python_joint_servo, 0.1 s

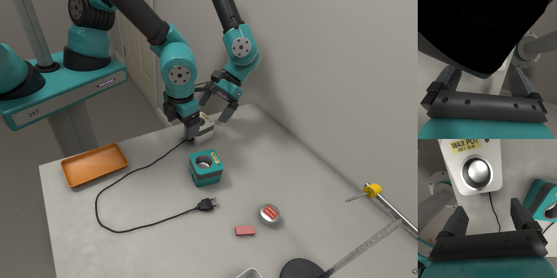R joints -27 52 97 -22 38 -31, 624 41 79, 3 11 -99, 97 -24 0, 84. L joints -2 48 86 19 56 -111, 651 156 85, -14 -57 -81, -97 23 1, 94. Camera 949 -379 524, -35 64 -68, 81 57 11
right.servo_j([-0.477, 0.901, 1.700, -0.378, 0.661, -0.542])
right.gripper.move(0.084)
left.servo_j([-0.041, 0.831, 1.496, 0.324, 0.976, -1.942])
left.gripper.move(0.094)

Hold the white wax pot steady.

right.servo_j([-0.476, 0.899, 1.702, -0.378, 0.660, -0.541])
